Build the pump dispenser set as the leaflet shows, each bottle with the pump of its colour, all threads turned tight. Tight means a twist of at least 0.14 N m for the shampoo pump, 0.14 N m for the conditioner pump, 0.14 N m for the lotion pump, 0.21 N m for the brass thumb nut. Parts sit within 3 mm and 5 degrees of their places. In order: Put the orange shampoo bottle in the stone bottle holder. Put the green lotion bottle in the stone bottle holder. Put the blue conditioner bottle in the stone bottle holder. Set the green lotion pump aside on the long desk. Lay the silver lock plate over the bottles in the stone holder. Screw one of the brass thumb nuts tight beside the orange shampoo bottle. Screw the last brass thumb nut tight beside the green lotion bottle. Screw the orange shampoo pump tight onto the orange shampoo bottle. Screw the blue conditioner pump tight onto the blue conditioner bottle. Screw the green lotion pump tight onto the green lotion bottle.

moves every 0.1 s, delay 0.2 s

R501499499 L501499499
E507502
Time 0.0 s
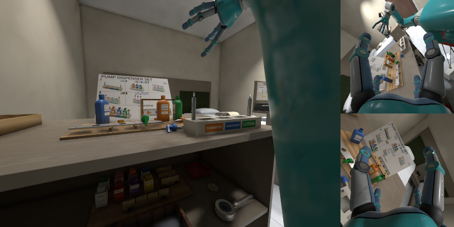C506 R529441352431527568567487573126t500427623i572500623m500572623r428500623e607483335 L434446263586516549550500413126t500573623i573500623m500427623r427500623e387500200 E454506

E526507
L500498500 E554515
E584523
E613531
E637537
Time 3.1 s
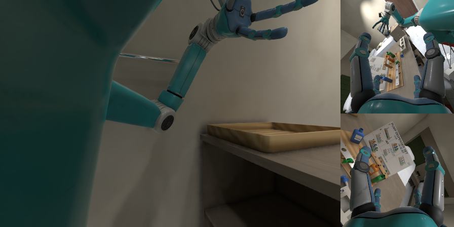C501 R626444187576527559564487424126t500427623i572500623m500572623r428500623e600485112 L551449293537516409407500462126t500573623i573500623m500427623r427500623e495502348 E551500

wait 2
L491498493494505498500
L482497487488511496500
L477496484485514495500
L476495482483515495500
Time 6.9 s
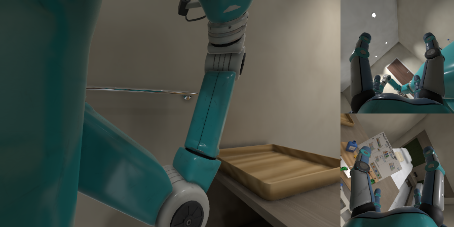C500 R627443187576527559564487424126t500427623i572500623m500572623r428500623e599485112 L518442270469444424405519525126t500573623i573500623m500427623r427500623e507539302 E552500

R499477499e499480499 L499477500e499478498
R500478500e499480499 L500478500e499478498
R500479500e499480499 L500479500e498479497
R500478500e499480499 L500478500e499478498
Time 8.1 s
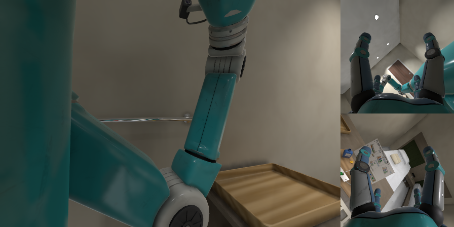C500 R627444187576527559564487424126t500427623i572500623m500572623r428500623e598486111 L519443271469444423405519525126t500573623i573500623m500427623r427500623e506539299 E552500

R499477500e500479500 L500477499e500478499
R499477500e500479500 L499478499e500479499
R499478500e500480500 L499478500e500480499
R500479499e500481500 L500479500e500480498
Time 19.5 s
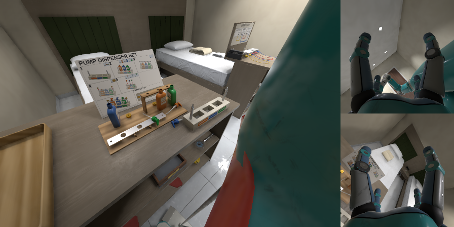C541 R516429357425527561560487579126t500427623i572500623m500572623r428500623e597471345 L460428232581443487497518402126t500573623i573500623m500427623r427500623e438523214 E448541

hold
hold
R500499499
R498500498499499500500
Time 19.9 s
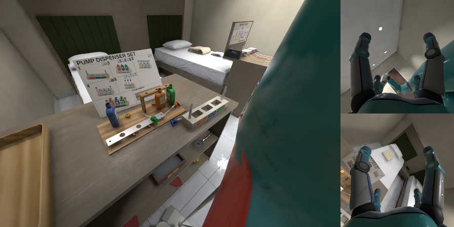C542 R516430357425527561560487579126t500427623i572500623m500572623r428500623e596471346 L460428232581443488498518402126t500573623i573500623m500427623r427500623e438523214 E448541

R494503496497496501500
R490506494494493503500
R485509491491490504500e498510501
R481511487487487504500e500508500
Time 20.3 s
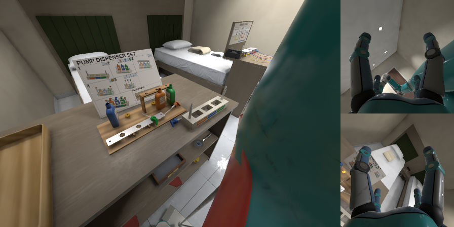C542 R514430356423528558558489581126t500427623i572500623m500572623r428500623e596471346 L460428232581443488498518402126t500573623i573500623m500427623r427500623e438523214 E448541

R479513482484484505500e499511500
R477513478480482508500e494516501
R476512475476481509500e494517501
R477509471472479511500e493519500
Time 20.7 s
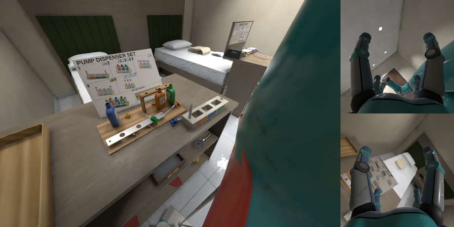C542 R506435350413531537542508591126t500427623i572500623m500572623r428500623e595475346 L460428232581443488498518402126t500573623i573500623m500427623r427500623e438523214 E448541

R479505468467478512500e492522500
R482498469463478513500e493521499
R485492473458478514500e492523498
R489486480453479515500e490527497
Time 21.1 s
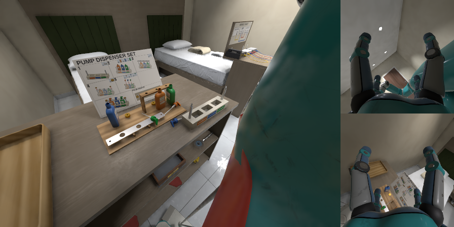C542 R496440337403524497510550586126t500427623i572500623m500572623r428500623e592483346 L460428232581443488498518402126t500573623i573500623m500427623r427500623e438523214 E448541

R493482490448481514500e489528496
R495479503444482513500e489528495
R495481518440483513500e489529493
R493488534436485511500e488530491
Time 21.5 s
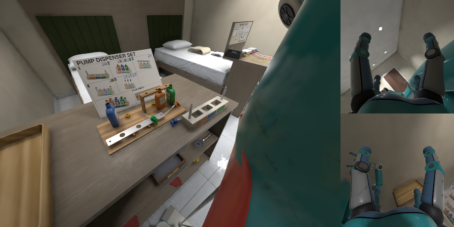C542 R491434327408488463475592532126t500427623i572500623m500572623r428500623e589493345 L460428232581443488498518402126t500573623i573500623m500427623r427500623e438523214 E448541

R489500547433487508500e488530490
R484516557431489505500e487529488
R478537563429490502500
R472558560429491499500
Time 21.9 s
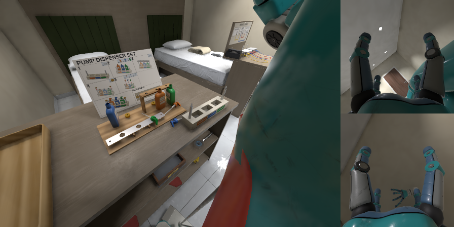C542 R488428341421443477465572440126t500427623i572500623m500572623r428500623e584505342 L460428232581443488498518402126t500573623i573500623m500427623r427500623e438523214 E448541

R466579551430492495500e487526485
R463598535430492490500e487526483
R462611514432492486500e487524482
R467613494438493483500e490519484
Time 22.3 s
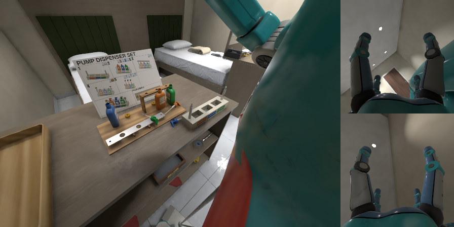C542 R476452368419448529477482404126t500427623i572500623m500572623r428500623e578517336 L460429232581443488498518402126t500573623i573500623m500427623r427500623e438523214 E448541

R486596492452500479500e499508493
R509572500469506476500
R523559505478509474500
R529554504481509474500
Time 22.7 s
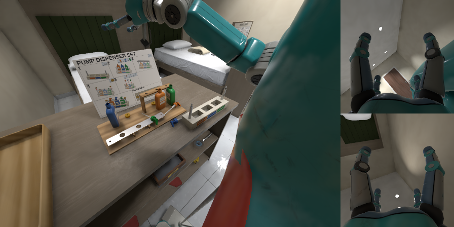C542 R463499370411506545469418451126t500427623i572500623m500572623r428500623e574525329 L460428232581443488498518402126t500573623i573500623m500427623r427500623e438523214 E448541

R532548501482509475500
R534542499484510477500
R536537497486509478500e509489506
R536532495488509480500e509489506
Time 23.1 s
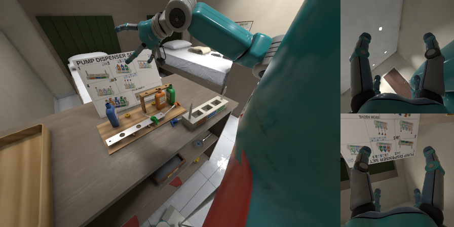C542 R474525371428551547435426481126t500427623i572500623m500572623r428500623e579521332 L460428232581443488498518402126t500573623i573500623m500427623r427500623e438523214 E448541

R534526494489508482500
R531520494491507483500
R529516494493506485500
R525512495494505488500
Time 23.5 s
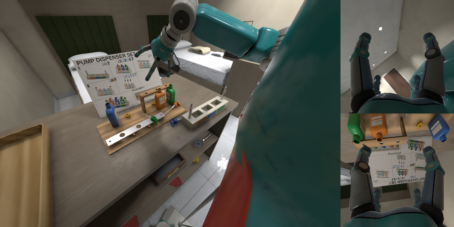C542 R489540369453577542415447503126t500427623i572500623m500572623r428500623e583517334 L460428232581443488498518402126t500573623i573500623m500427623r427500623e438523214 E448541

R520508496495505490500
R515505497496504492500
R510502497498502495500
R506500498
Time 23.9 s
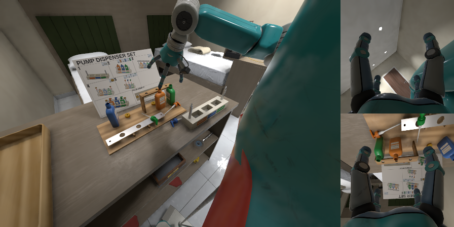C542 R501547367472588537407465514126t500427623i572500623m500572623r428500623e585515335 L460428232581443488498518402126t500573623i573500623m500427623r427500623e438523214 E448541

hold
R500499500500500500500
R500499500
hold
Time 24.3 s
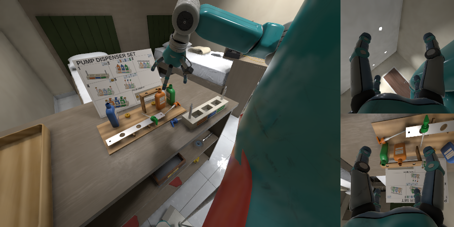C542 R504548367477590536406470516126t500427623i572500623m500572623r428500623e586515335 L460428232581443488498518402126t500573623i573500623m500427623r427500623e438523214 E448541

hold
hold
R501498499
R501497499
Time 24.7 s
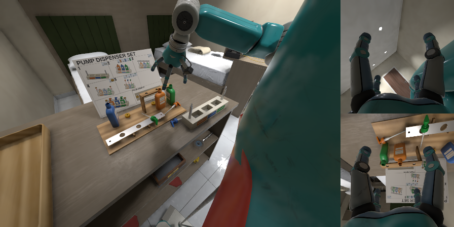C542 R504548367477590536406470516126t500427623i572500623m500572623r428500623e585515335 L460428232581443488498518402126t500573623i573500623m500427623r427500623e438523214 E448541

hold
hold
R496503505499493499500t500502500i498500500m500498500r502500500
R491509511499484499500t500511500i489500500m500489500r511500500
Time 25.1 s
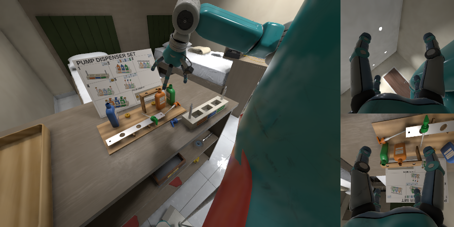C542 R504547366477590536406470516126t500427623i572500623m500572623r428500623e586514335 L460428232581443488498518402126t500573623i573500623m500427623r427500623e438523214 E448541

R488513517499477499500t500512500i488500500m500488500r512500500
R486516521499472500500t500510499i489500499m500489499r511500499
R484517522500470501500t500507499i490500499m500490499r510500499
R485517521501470502500t500506500i489500500m500489500r511500500
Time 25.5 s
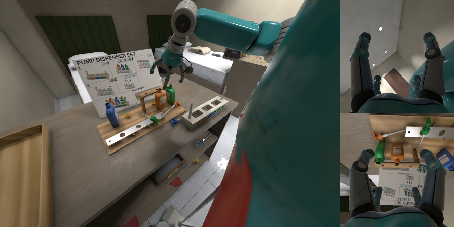C542 R500551370472591530404471498113t500437624i563500624m500563624r437500624e585512337 L460428232581443488498518402126t500573623i573500623m500427623r427500623e438523214 E448541

R487513518501475502500t500505500i488500500m500488500r512500500
R491510513501481502500t500506500i488500500m500488500r512500500
R495505507501489502500t500507500i488500500m500488500r512500500
R498501502501495501500t500508500i488500500m500488500r512500500
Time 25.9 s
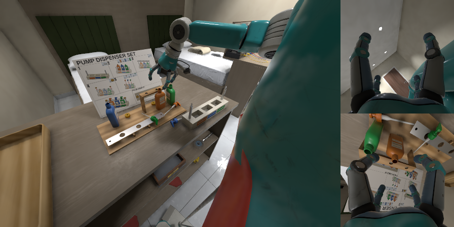C542 R493559379460590516414469459092t500445623i550500623m500550623r450500623e580510340 L460428232581443488498518402126t500573623i573500623m500427623r427500623e438523214 E448541

R500499500t500509500i488500500m500488500r512500500
Rt500509500i489500500m500489500r511500500
Rt500512500i495500500m500495500r505500500
Rt500512500i496500500m500496500r504500500
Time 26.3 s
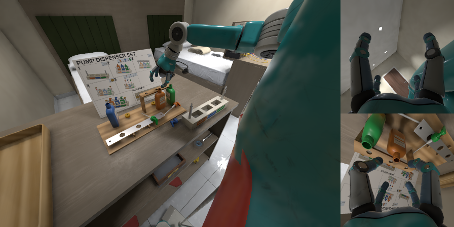C542 R491560381457590512420469449068t500455623i536500623m500536623r464500623e579510341 L460428232581443488498518402126t500573623i573500623m500427623r427500623e438523214 E448541

Rt500503500
Rt500506498i486500496m500486496r514500496
R501501499t500504500i496500500m500496500r504500500
R500509500
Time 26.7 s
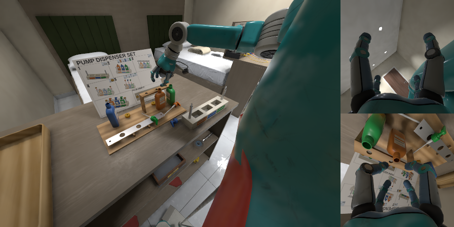C542 R491560381457590512420469450050t500467623i530500623m500530623r470500623e579510341 L460428232581443488498518402126t500573623i573500623m500427623r427500623e438523214 E448541

R499518500t500503501
R498521500t500501500i499500500m500499500r501500500
R499520499t500505498i492500497m500492497r508500497
R500516499t500503500i499500500m500499500r501500500
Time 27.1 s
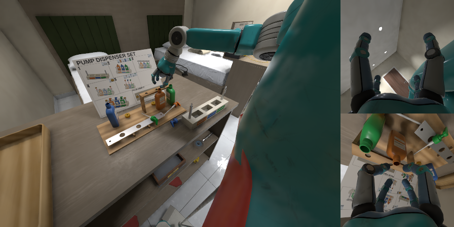C542 R491565381457589512420468450041t500471623i525500623m500525623r475500623e578512340 L460428232581443488498518402126t500573623i573500623m500427623r427500623e438523214 E448541

R501513499t500502500i498500500m500498500r502500500
R501509500t500504499i495500498m500495498r505500498
R500506500t500501501i503500501m500503501r497500501
R500502500t500500501
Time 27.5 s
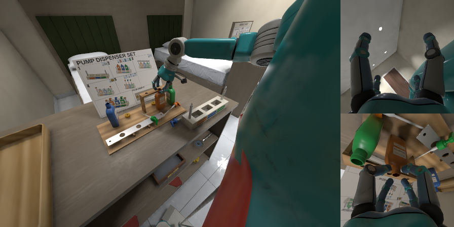C542 R491572381457589512420468450034t500475623i522500622m500522622r478500622e576515338 L460428232581443488498518402126t500573623i573500623m500427623r427500623e438523214 E448541

R500500499
hold
Rt500508500i492500500m500492500r508500500
Rt500512500i488500500m500488500r512500500
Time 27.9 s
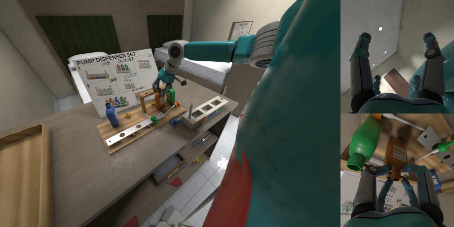C542 R491574381457589512420468450035t500476623i524500623m500524623r476500623e575515338 L460428232581443488498518402126t500573623i573500623m500427623r427500623e438523214 E448541

Rt500512500i488500500m500488500r512500500
Rt500504499i494500498m500494498r506500498
Rt500504496i492500495m500490494r509500494
Rt500506496i490500494m500488493r512500493
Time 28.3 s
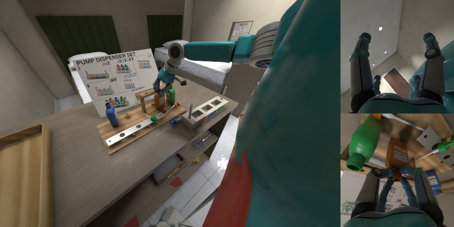C542 R491574381457589512420469450018t500485624i516500624m500517624r483500624e575516338 L460428232581443488498518402126t500573623i573500623m500427623r427500623e438523214 E448541

Rt500506496i491500495r510500494
Rt500504498i494500497m500493497r507500497
hold
hold
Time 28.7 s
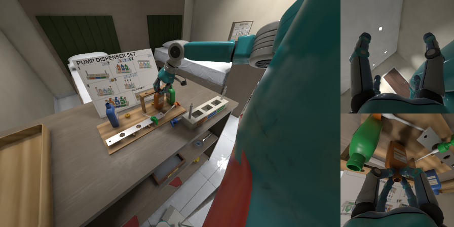C542 R491574381457590512420469450016t500486622i514500622m500515623r485500622e575516338 L460428232581443488498518402126t500573623i573500623m500427623r427500623e438523214 E448541

R505492495
R510484490
R514473490500501499500
R519465490499502498500
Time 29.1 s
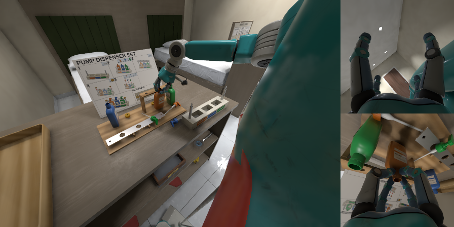C542 R492573380457590512419469450017t500485622i515500622m500515623r485500622e577515338 L460428232581443488498518402126t500573623i573500623m500427623r427500623e438523214 E448541

R529467489499502497500t500505498i493500496m500492496
R540475488498503496500
R547486486498504495500t500506497i491500496m500491495r509500496
R549494485498504495500i490500495m500490495r510500495e538482487
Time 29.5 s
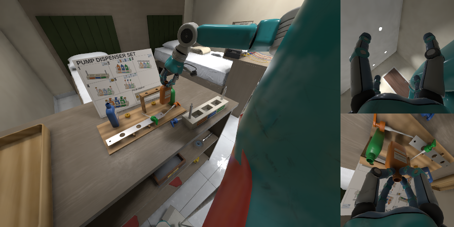C542 R502560375461591513417471452016t500486622i515500622m500515623r485500622e587508339 L460428232581443488498518402126t500573623i573500623m500427623r427500623e438523214 E448541

R548499483499504495500t500507496m500489495r511499495e537483484
R548500481499504495500t500506497i492499496m500491496r509499496e536481482
R543502478499502496500t500504498i494499497m500493497r507499497e533483480
R536505475499501497500i494499497r507499497
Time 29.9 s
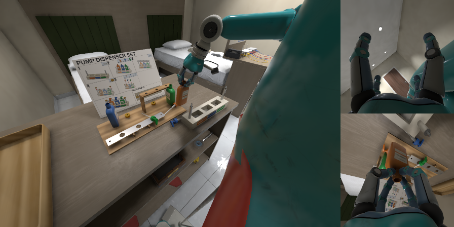C542 R523558369469594513412477458016t500486622i514500622m500515622r485500622e604500334 L460428232581443488498518402126t500573623i573500623m500427623r427500623e438523214 E448541

R526506477i494499497r507499497
R516504483i493499497r507499497
R508502490
R504500496
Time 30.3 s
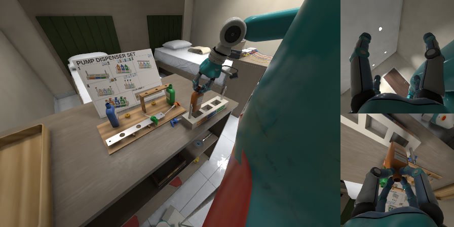C541 R537560359472595513411479460016t500486622i515500622m500515622r485500622e616494325 L460428232581443488498518402126t500573623i573500623m500427623r427500623e438523214 E448541

hold
hold
R500499499
hold
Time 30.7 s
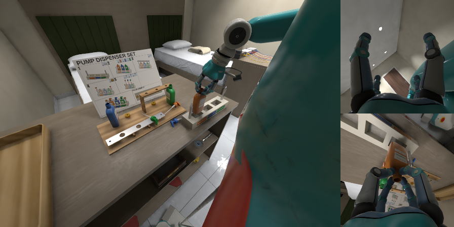C542 R539561358472595513411479460016t500486622i515500622m500515622r485500622e618493323 L460428232581443488498518402126t500573623i573500623m500427623r427500623e438523214 E448541

hold
hold
R501500500
R501503500
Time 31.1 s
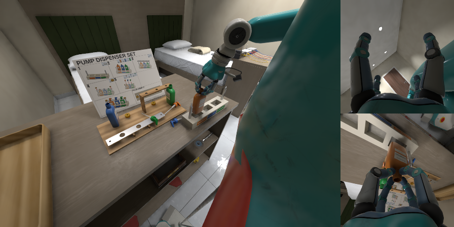C542 R539561357472595513411479460016t500486622i515500622m500515622r485500622e618493323 L460428232581443488498518402126t500573623i573500623m500427623r427500623e438523214 E448541

R501505499499501500500i493499497r507499497
R501504499i493499497r507499497
R501503500i493499497r507499497
R501503500i493499497r507499497
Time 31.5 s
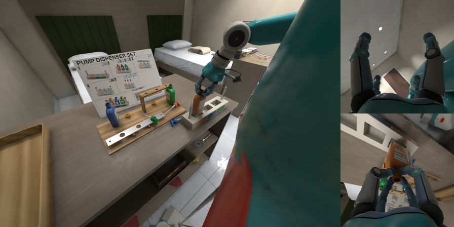C542 R539563357472595512410479461016t500486622i515500622m500515622r485500622e618494323 L460428232581443488498518402126t500573623i573500623m500427623r427500623e438523214 E448541

R500504500i493499497m500494497r507499497
R500504500i493499497r507499497
R500504500i493498497r507498497
R501505500i493498497m500493497r507498497
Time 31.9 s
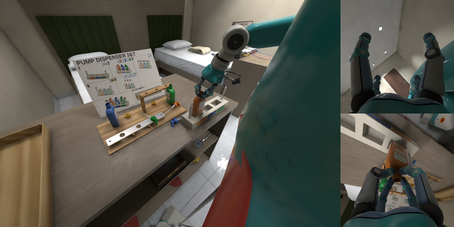C542 R539565357472595512410479461017t500486622i515500622m500515622r485500622e618495323 L460428232581443488498518402126t500573623i573500623m500427623r427500623e438523214 E448541

R501505500t500505498i493498497r507498497
R501505499i493498497r507498497
R500504499i493498497r507498497
R500504499i493498496r507498497
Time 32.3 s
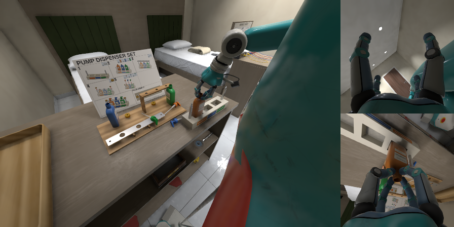C542 R539567358472595512410479461016t500486622i515500622m500515622r485500622e617496322 L460428232581443488498518402126t500573623i573500623m500427623r427500623e438523214 E448541

R500504500i493498496r507498497
R501505500i493498496r507498497
R501505500i493498497r507498497
R500505499i493498497r507498497
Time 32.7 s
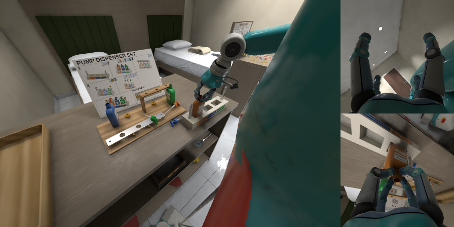C542 R539570357472595512410479461016t500486622i515500622m500516622r485500622e617498322 L460428232581443488498518402126t500573623i573500623m500427623r427500623e438523214 E448541

R500504499i493498497r507498497
R500504500i493498497r507498497
R501504500i493498497r507498497
R501504500i493498497r507498497
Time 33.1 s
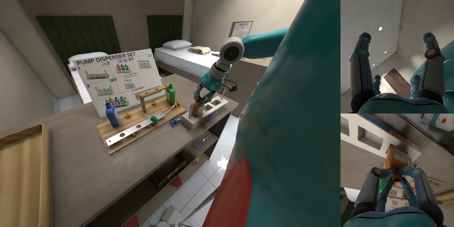C542 R539572357472595512410479461016t500486622i515500622m500516622r485500622e617499322 L460428232581443488498518402126t500573623i573500623m500427623r427500623e438523214 E448541

R501503500i493498497r507498497
R500501500i493498497r507498497
Rt500506497i492498496m500492497r508498496
Ri491498496m500491496r509498496
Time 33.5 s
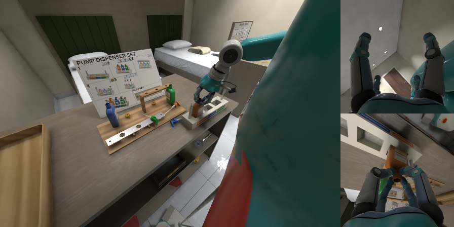C542 R539574358472595512410479461016t500486622i515500622m500515622r485500622e616501321 L460428232581443488498518402126t500573623i573500623m500427623r427500623e438523214 E448541

Rt500507496i489498495m500489495r511498495
Rt500504498i494499497m500494497r506499497
Rt500501500i499500500m500499500r501500500
Rt500499500i502500500m500501500r499500500
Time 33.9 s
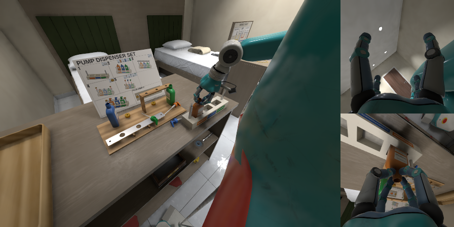C542 R539574358472595512410479461016t500486622i514500622m500515622r485500622e616501321 L460428232581443488498518402126t500573623i573500623m500427623r427500623e438523214 E448541

Rt500497500i503500500m500503500r498500500
R500500499t500496500i504500500m500504500r497500500
Rt500493500i507500500m500506500r493500500
Rt500491501i507500501m500506501
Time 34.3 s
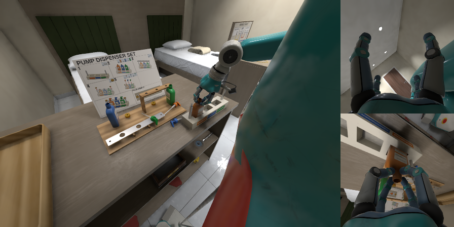C542 R539574357472595512410479461020t500484622i517500622m500517622r483500622e616501321 L460428232581443488498518402126t500573623i573500623m500427623r427500623e438523214 E448541

hold
Rt500497501r497500501
Rm500502500
Ri501500500
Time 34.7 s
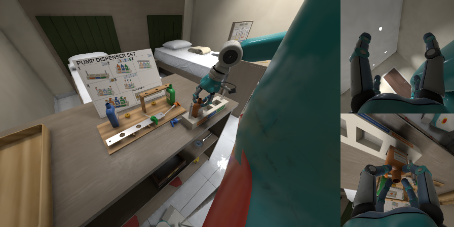C542 R539574357472595512410479461035t500475623i523500623m500523623r477500623e616501321 L460428232581443488498518402126t500573623i573500623m500427623r427500623e438523214 E448541

hold
hold
R500489500t500496500i505500500m500504500r496500500
R499478501500501500500
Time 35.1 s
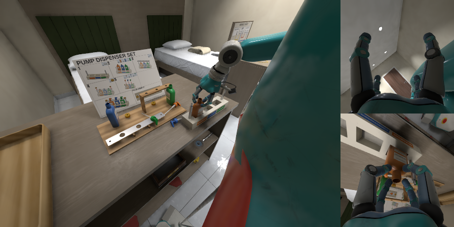C542 R539574357472595512410479461036t500475623i524500623m500525623r475500623e616501321 L460428232581443488498518402126t500573623i573500623m500427623r427500623e438523214 E448541

R495467505501504500500
R489461510501507500500
R480463520501514500500
R471472529501520500500
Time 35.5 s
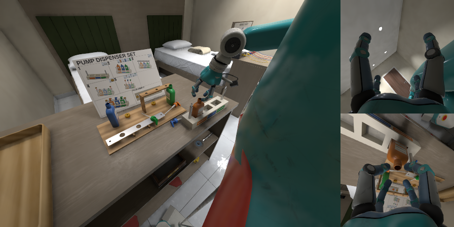C542 R537564359473595514409479465044t500471623i529500623m500528623r472500623e617497323 L460428232581443488498518402126t500573623i573500623m500427623r427500623e438523214 E448541

R465485535502525500500
R463494537503527501500e455528521
R463498537504527502500e452529517
R463499536504527503500
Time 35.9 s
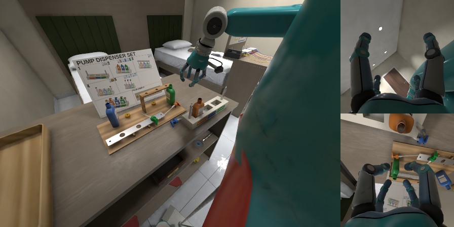C542 R525555372479595524402480494044t500471623i529500623m500528623r472500623e606499332 L460428232581443488498518402126t500573623i573500623m500427623r427500623e438523214 E448541

R465502535505525503500
R470506531505522503500
R480511520503515503500
R490514509502508502500
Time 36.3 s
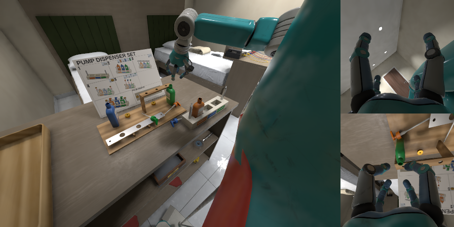C542 R509556388487593536408475529044t500471623i529500623m500528623r472500623e585509339 L460428232581443488498518402126t500573623i573500623m500427623r427500623e438523214 E448541

R498510503
R500504501
hold
hold
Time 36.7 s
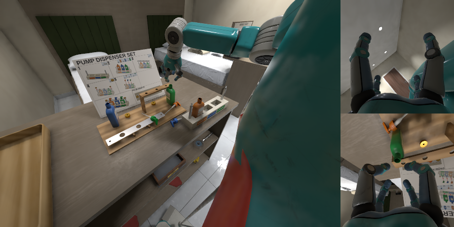C542 R505561392489591539412473539044t500471623i529500623m500528623r472500623e576514339 L460428232581443488498518402126t500573623i573500623m500427623r427500623e438523214 E448541

hold
hold
R500508500t500502499i498500499m500498499r503500499
R500518500t500506498i493500498m500493498r508500497
R500521500t500501500i499500500m500499500r502500500
